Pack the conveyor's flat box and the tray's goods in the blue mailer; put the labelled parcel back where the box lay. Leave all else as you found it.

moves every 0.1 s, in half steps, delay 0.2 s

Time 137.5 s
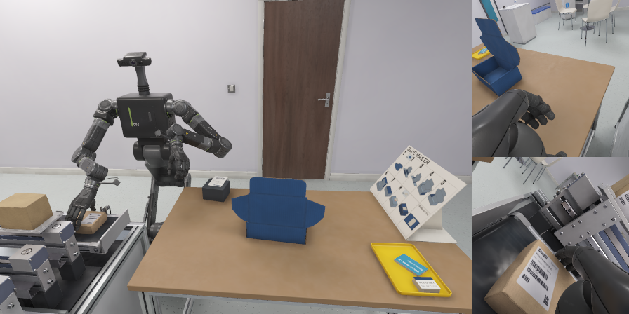C522 R328668490479597485499485401096t515480618i521614619m504609624r488610620l472609599e287628582 L420635534469590469429500570050t515485624i521421625m504421625r487420622l472418610e475628606

Rt500502501i500501500m500498501r500501500l500497502
Rt500509503i500496502m500495501r500499500
Rt500517504i500492503m500493501r500497501
Rt500517504i500492503m500493501r500496501
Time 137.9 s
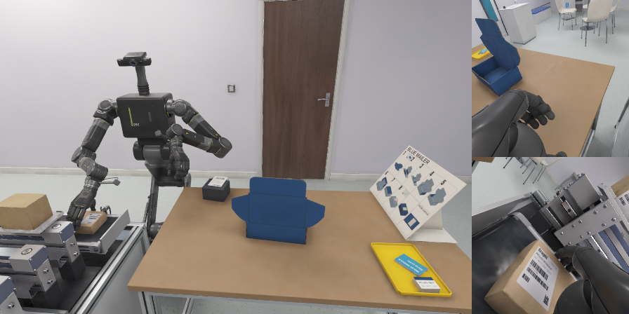C522 R328668491479597485499485401096t515484620i521615619m504608625r488609621l472605602e287628582 L420635534469590469429500570050t515485624i521421625m504421625r487420622l472418610e475628606

Rt500516503i500491503m500490501r500496501l500499500
Rm500490502r500495501l500499501
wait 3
R498480501e494490494
R498458501t498513503e491484489
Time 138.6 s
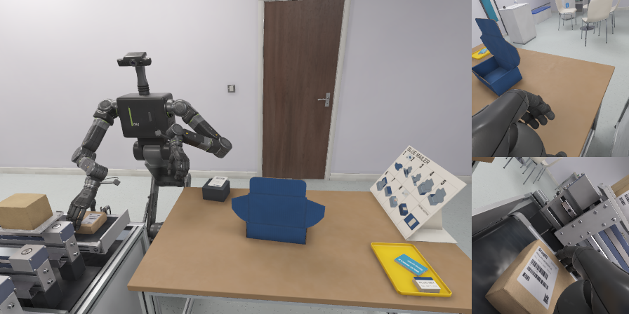C522 R328668491479597485499485401096t516488622i521613619m504608625r487607621l472604603e287628582 L420635534469590469429500570050t515485624i521421625m504421625r487420622l472418610e475628606

R500432500r500493502e489478486
R503418505500494500500
R511424514500474500500
R518444524500456500500
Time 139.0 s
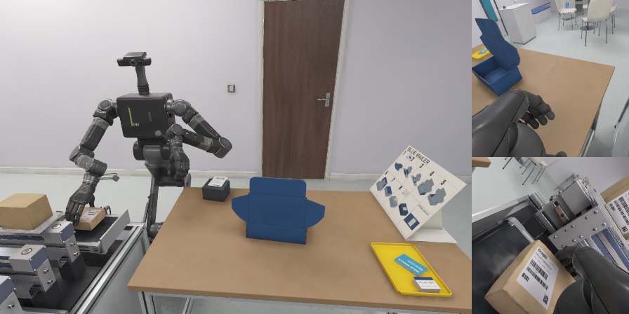C522 R328661491479597485499485401096t515487622i521612620m504607625r487607621l472604603e285625580 L420635534469590469429500570050t515485624i521421625m504421625r487420622l472418610e475628606

R521468529500446500500
R524484530500442500500
R527494531500440500500
R525498529501440497500t497514503i500493503m501491501r501494502
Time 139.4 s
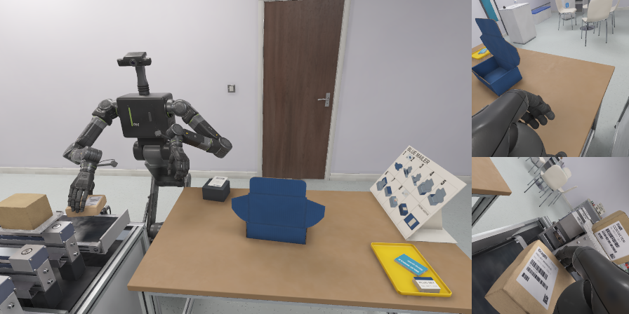C522 R333648494483596480527485405096t515487622i521612620m504607625r487607621l472604603e278622581 L420635534469590469429500570050t515485624i521421625m504421625r487420622l472418610e475628606

R525502529501438497500
R525502529500438500500
R525502529500440500500
R527502528502440499500
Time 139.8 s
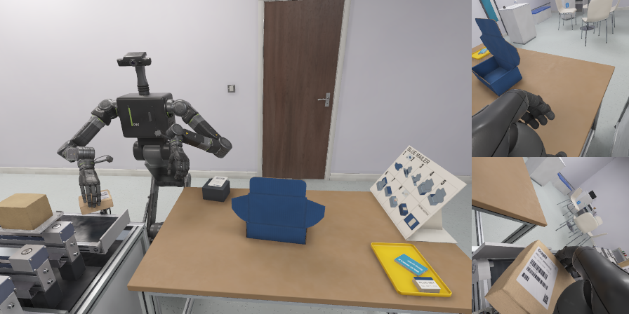C522 R340648501496597474571485432096t515487622i521613620m504607625r488607622l472604603e268618583 L420635534469590469429500570050t515485624i521421625m504421625r487420622l472418610e475628606

R527502528502440499500
R527502528501438497500
R527502528501440497500
R526500526502444499500t497513502
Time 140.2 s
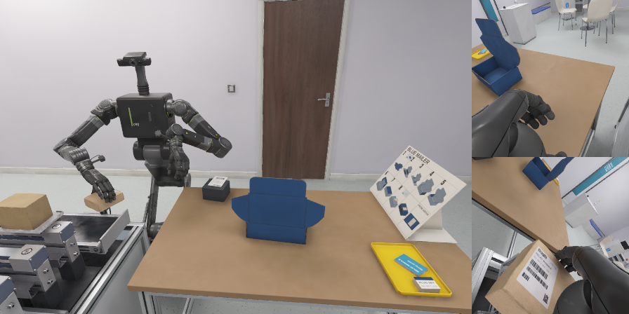C522 R346649507507597475594485470096t515488622i521613620m504608625r488607621l472604603e268614581 L420635534470590469429500570050t515485624i521421625m504421625r487420622l472418610e475628606

R515498516500464500500
hold
hold
Rt496511501i500490503m501489501r501492502
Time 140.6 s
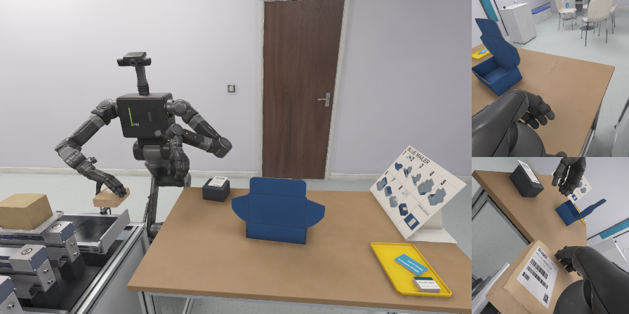C522 R351649511515597479599485502096t515489623i521613619m504608625r488608621l472604603e272614578 L420635534469590469429500570050t515485624i521421625m504421625r487420622l472418610e475628606

hold
B497502500
B492506499
B486511499
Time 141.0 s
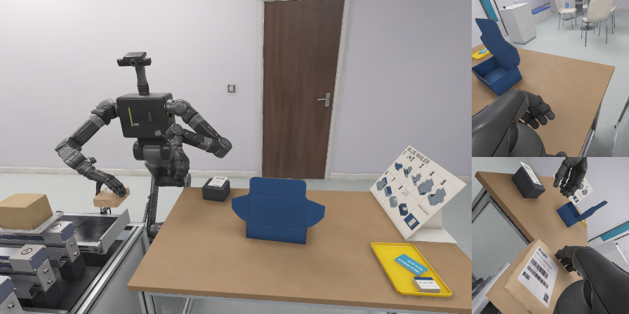C522 R351650511515597479599485502096t515489623i521613619m505609625r488608621l472604603e272614578 L420635534469590469429500570050t515485624i521421625m504421625r487420622l472418610e475628606

B480516499
B474521498
Rt495509501r500491502 B469525497
B465528498
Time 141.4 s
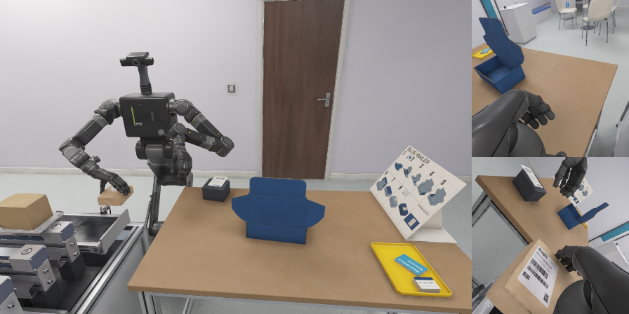C522 R355650516516597479599484502096t515490623i521613619m505609625r488608621l472604603e277614584 L424635539470590469429500570050t515485624i521421625m504421625r487420622l472418610e480628611

B461531498
B456535497
B453538496
B451540496
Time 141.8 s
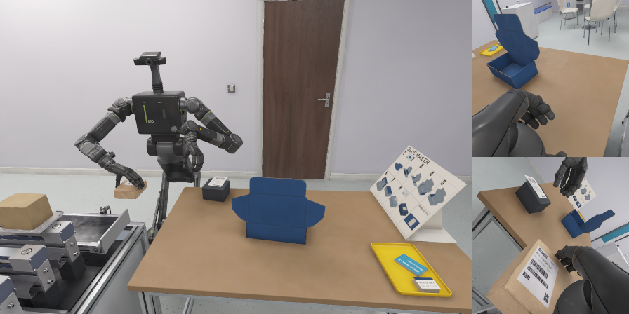C522 R368650531515597479599485501096t515489623i521613619m505608625r488608621l472604603e290614598 L437635552469590469430500571050t515485624i521421625m504421625r487420622l472418610e493628624

B448542496
R501498502 B447542497
B445543497
B444545496
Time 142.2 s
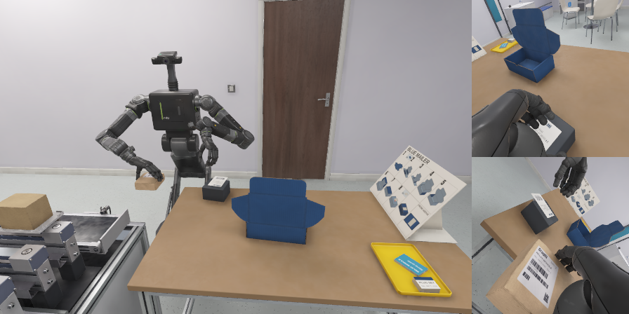C522 R389650554515597479599485500096t515489623i521613619m505608625r488608621l472604603e314614624 L458635574469590469431500572050t515485624i521421625m504421625r487420622l472418610e518628647

B445545495
B446544496
B447542497
B448541497
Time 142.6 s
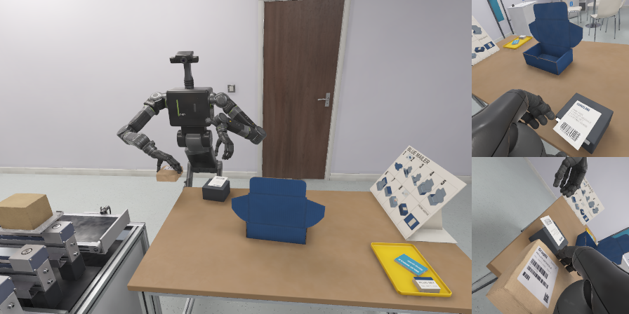C522 R410650576515597478599485499096t515489623i521613619m505608625r488608621l472604603e336614647 L479635596468590470431500573050t515485624i521421625m504421625r487420622l472418610e540628668

B452538496
Rt497509501i500490504r501490503 B455536496
B459533497
B463529498
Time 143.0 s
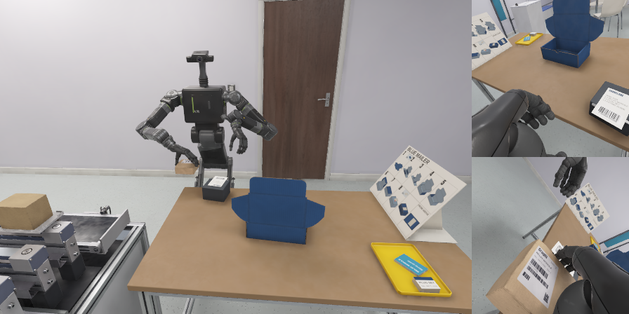C522 R427650594514597478599485498096t515489623i521613619m505608625r488608621l472604603e351614663 L496635613468590470432500573050t515485624i521421625m504421625r487420622l472418610e555628682

B467526498
B472522498
B478518498
B484513499
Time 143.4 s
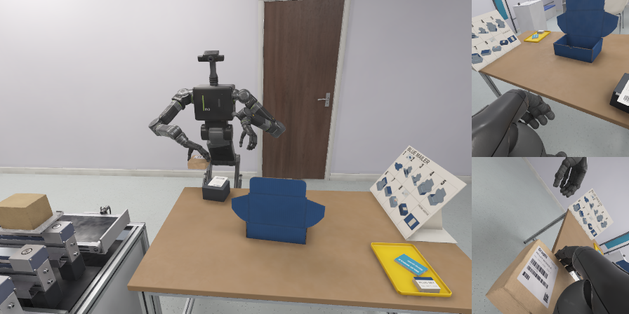C522 R443650610514597478599485497096t515489623i521614619m505608625r488608622l472604603e368614682 L512635629468590470433500574050t515485624i521421625m504421625r487420622l472418610e572628698

B489509499
B495504499
B498504500
B499510500
